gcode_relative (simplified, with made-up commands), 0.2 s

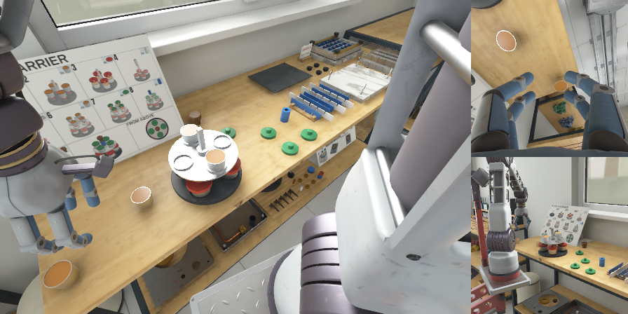R 543 341 145, 2 12 -99, -99 16 0, 48, tips 18 -32 146, 18 32 147, -18 33 147, -18 -33 147. Base. Camera 304 159 462, 62 -26 -74, -39 -92 0

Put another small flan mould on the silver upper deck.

G91 G1 X-9.5 Y30.2 Z-19.0 A1.1 B-0.3 C7.6 S48.2
